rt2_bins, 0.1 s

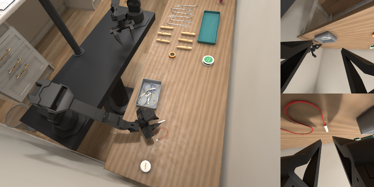R 563 -284 45, 57 56 -60, -70 71 -1, 26. L 228 61 168, 57 -52 -63, 68 73 0, 66. Camera 653 -506 818, -28 38 -88, 90 42 -11

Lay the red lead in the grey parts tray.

0 130 129 124 128 129 128 155 128 128 128 128 128 128 0
